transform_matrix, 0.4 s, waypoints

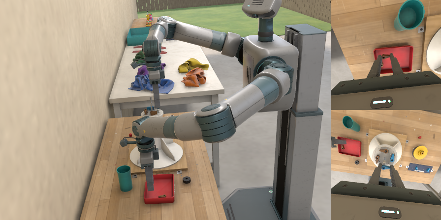R 547 26 278, 0 0 -100, 3 -100 0, 31. L 593 338 61, 0 0 -100, 2 -100 0, 31. Base. Camera 495 1434 869, 1 -91 -41, -100 2 -8
right matrix: 1.000 0.027 -0.004 0.547 0.027 -1.000 0.002 0.026 -0.004 -0.002 -1.000 0.278; gripper: 0.031
left matrix: 1.000 0.017 -0.004 0.593 0.017 -1.000 0.001 0.338 -0.004 -0.001 -1.000 0.061; gripper: 0.031
base: 0.000 0.000 0.000

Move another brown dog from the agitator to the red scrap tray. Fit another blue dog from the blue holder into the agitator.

right matrix: 1.000 0.027 -0.004 0.548 0.027 -1.000 0.001 0.026 -0.004 -0.002 -1.000 0.261; gripper: 0.029
left matrix: 1.000 0.016 -0.003 0.593 0.016 -1.000 0.000 0.337 -0.003 0.000 -1.000 0.027; gripper: 0.029
